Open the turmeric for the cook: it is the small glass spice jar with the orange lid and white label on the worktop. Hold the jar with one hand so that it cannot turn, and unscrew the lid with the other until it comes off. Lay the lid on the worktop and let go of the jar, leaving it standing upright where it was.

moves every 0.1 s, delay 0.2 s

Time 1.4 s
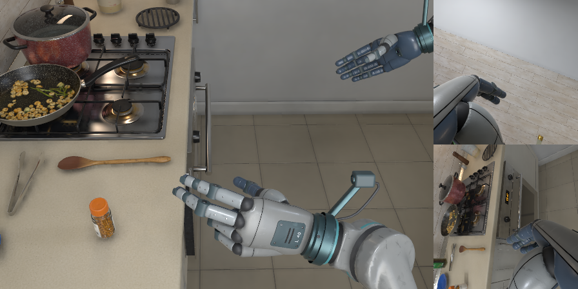C543 R573624443412522457479563575093t515490622i521603619m504605623r487605619l472601598e698625469 L498606340429517569565554553093t515510622i524397619m506395623r491468580l481467572e581659256

R462524485507495502500 L475523519488502495500
R456528482509495503500 L471526523486503493500
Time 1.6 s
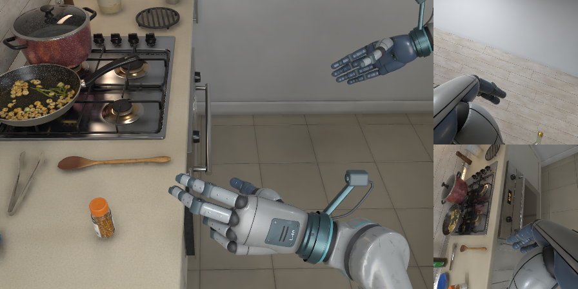C543 R570626442413523456478561576093t515490622i521603619m504605623r487605619l472602598e695623470 L496608342430521569567555551093t515510622i524397619m506395623r491468579l481467571e580658256

R454530480510495503500 L470527524484503493500
R453531479509494503500 L470527524484503493500
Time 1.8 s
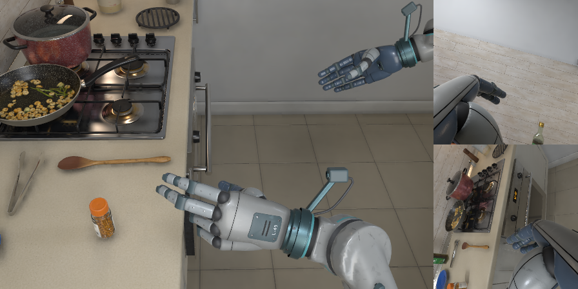C543 R562631438414524454474556578093t515490622i521603619m504605623r487605619l472602598e688620471 L491613346432530567569556545093t515510622i524397619m506395623r491468578l482467571e576654257

R453530479509494504500 L470528524484503493500
R454530479510494504500e445503497 L470528525484503493500
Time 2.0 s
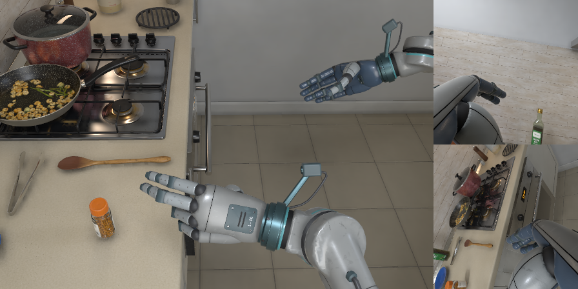C543 R552638434416525453469550581093t515490622i521603619m504605623r487605619l472602598e678616472 L485619351436541565573557536093t515510622i524397619m506395623r491468578l482467571e571649258

R454530479510494503500e444508493 L470527525484503494500
R453530480509495503500 L470528525485503494500
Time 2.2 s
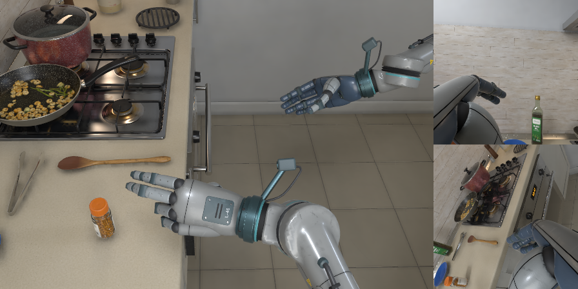C543 R542644429417527450464543583093t515490622i521603619m504605623r487605619l472602598e665614472 L478626356440552560577557527093t515510622i524397619m506395623r491468578l482467571e566643261

R453530479509495504500 L470527525485503493500
R453530479510494504500 L469528526484503493500
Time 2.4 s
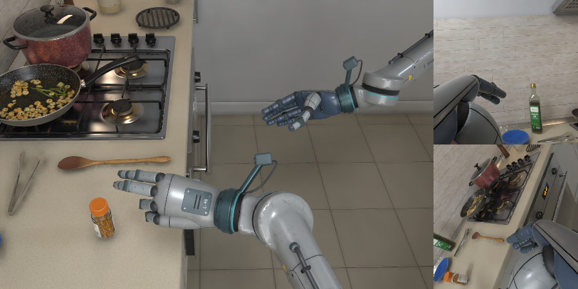C543 R532651425419529448459536584093t515490622i521603619m504605623r487605619l472602598e653616471 L472632361444562555581556519093t515510622i524397619m506395623r491468578l482467571e560638266

R453530480510495503500 L469528526484503494500
R454530480510495503500 L470528526484503494500
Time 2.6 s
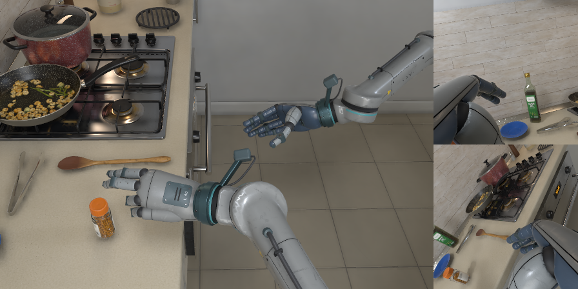C543 R521658420421530447454529584093t515490622i521603619m504605623r487605619l472602598e642618468 L465639366449571548584553510093t515510622i524397619m506395623r491468578l482467571e554633272

R454529480509495504500 L470527526484503493500
R453530480509494504500 L470528526484503493500
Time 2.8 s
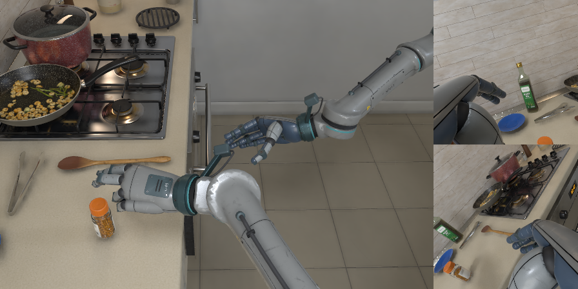C543 R511664416423533446450521584093t515490622i521603619m504605623r487605619l472602598e631622463 L458645372454579540587550502093t515510622i524397619m506395623r491468578l482467571e549628280

R457528482509495503500e466529469 L472526524486503494500
R462525484509496503500 L475523522487502495500
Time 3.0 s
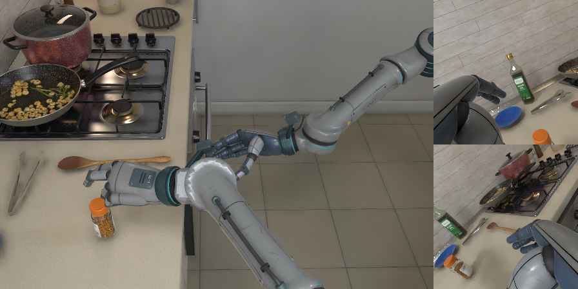C543 R501671411424535444446514583093t515490622i521603619m504605623r487605619l472602598e622627457 L452652377459586531589545494093t515510622i524397619m506395623r491468578l482467571e544623289

R471519487507497502500 L481518517490501496500
R481512492504498502500 L488511511494501498500
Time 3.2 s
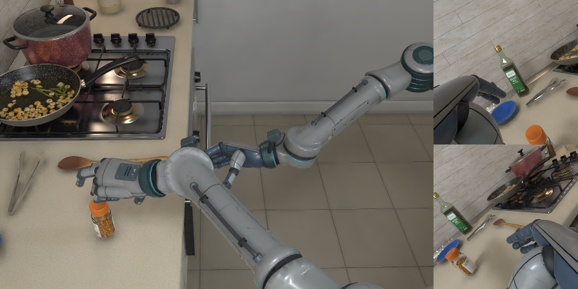C543 R491677407426537443442508581093t515490622i521603619m504605623r487605619l472602598e614633451 L446658382464591523591539487093t515510622i524397619m506395623r491468578l482467571e541621300

R490505496502500501500 L494505505497501499500
R497501499
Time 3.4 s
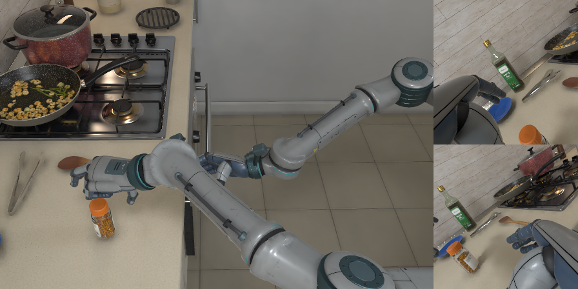C543 R485682404428539443439502579093t515490622i521603619m504605623r487605619l472602598e609638444 L441662386468593515592535483093t515510622i524397619m506395623r491468578l482467571e538621310

hold
hold
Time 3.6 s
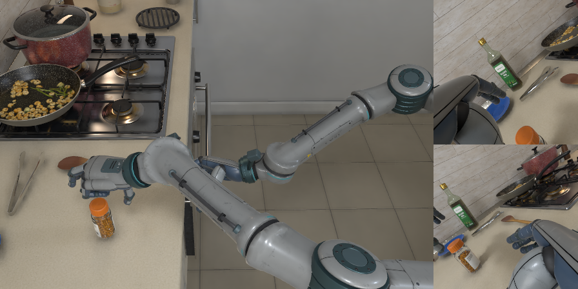C543 R482683402428539443438501579093t515490622i521603619m504605623r487605619l472602598e608640442 L440664387469594513592533481093t515510622i524397619m506395623r491468578l482467571e538621313

Lt500499500i500501500m500501500
L498503500499500498500t500488500i500510503m500512500
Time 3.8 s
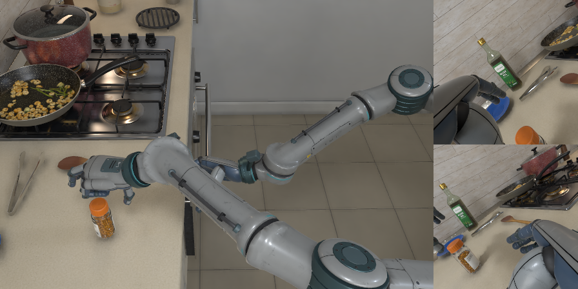C543 R482683403427539444439500579093t515490622i521603619m504605623r487605619l472602598e607640442 L440664387469594513592533481093t515510622i524397619m506395623r491468578l482467571e538622313

L496506500498500495500
L493511502496499492500t500489500m500512500
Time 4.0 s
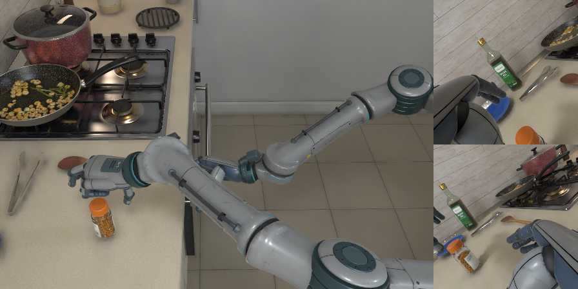C543 R482683403427539444439500579093t515490622i521603619m504605623r487605619l472602598e607640442 L440664387469594513592533481093t515509622i524397619m506396623r491468578l482467571e538621313

L491517502495499489500t500488500i500510502m500511500
L492520503496500489500t500488500i500512501m500512500
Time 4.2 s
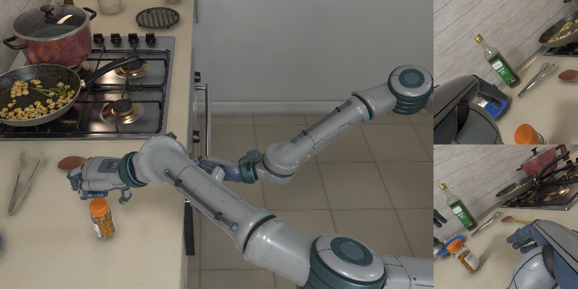C543 R482683403427539444439500579093t515490622i521603619m504605623r487605619l472602598e607640442 L439665387474596511594528480080t515500622i524405622m506405623r491468578l482467571e538622315

L493521502497500491500t500490500i500512501m500512500
L495519501497500494500t500493500i500511500m500512500
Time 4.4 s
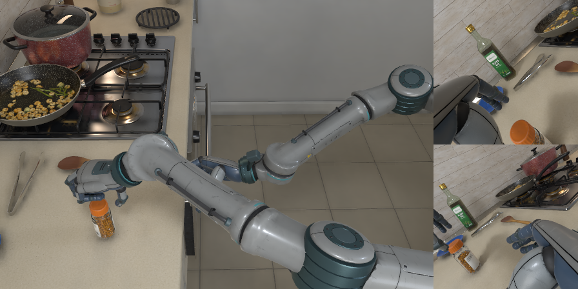C543 R482683403427539444439500579093t515490622i521603619m504605623r487605619l472602598e607640442 L437669387482598507596519480069t515494622i524410623m506411623r491468578l482467571e537624322

L497515501498500497500t500495500i500510500m500512500
L499509500t500495500i500509500m500513500
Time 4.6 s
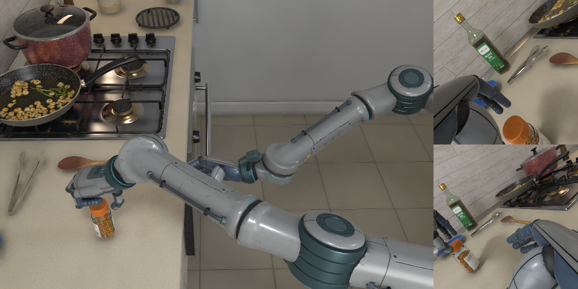C543 R482683403427539444439500579093t515490622i521603619m504605623r487605619l472602598e607640442 L436674388488599505597513479054t515488622i524418623m506419623r491468578l482467571e537627329

Lt500494500i500514500m500513500
L500499500500500500500t500493500i500513500m501508500
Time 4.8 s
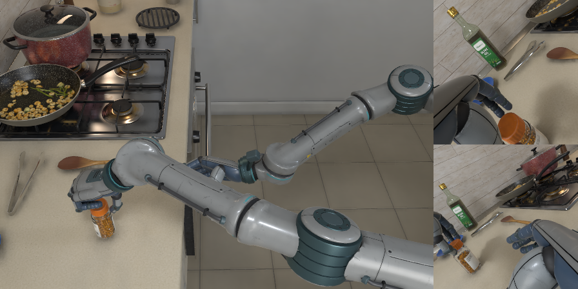C543 R482683403427539444439500579093t515490622i521603619m504605623r487605619l472602598e607640442 L436677388490599504597511479044t515485622i524424623m506426623r491468578l482467571e537630333

Lt500501500i500508500m500498500
Lt500498499i499503499m500504498
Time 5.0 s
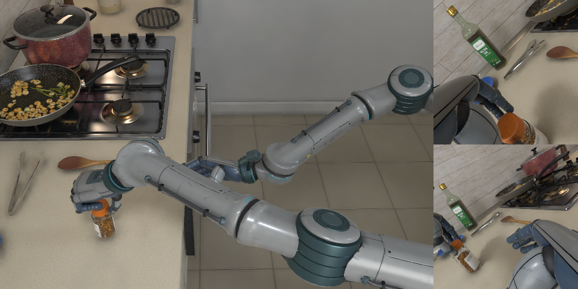C543 R482683403427539444439500579093t515490622i521603619m504605623r487605619l472602598e607640442 L436677388490599504597511479035t515482622i524431623m506433624r491468578l482467571e537630333

Lt501489497i499505499m500508497r500501496l501501497
Lt501484496i499507498m500510497l502501496
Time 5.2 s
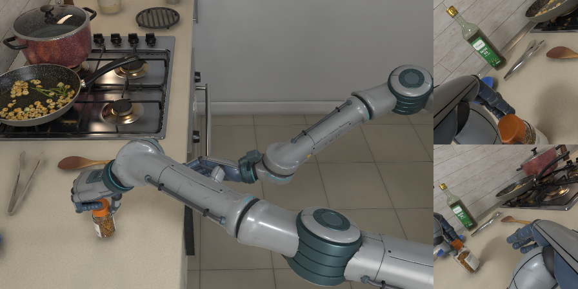C543 R482683403427539444439500579093t515490622i521603619m504605623r487605619l472602598e607640442 L436677388490599504597510479035t515484623i524435623m506432624r491468578l482467571e537630333

Lt501487497i499505499m500507498r500501496
Lt501486497i499506499m499508498r500501496l502500496
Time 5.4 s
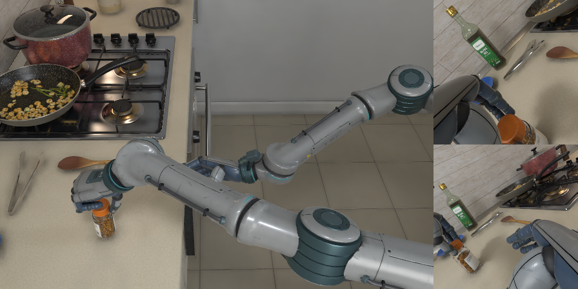C543 R482683403427539444439500579093t515490622i521603619m504605623r487605619l472602598e607640442 L436677388490599504597510479033t515483622i524435623m506434623r491469577l482468569e537630333

L500500500m499508497r500501496l502501496
Lr500501496
L501499500r500501496l501501496
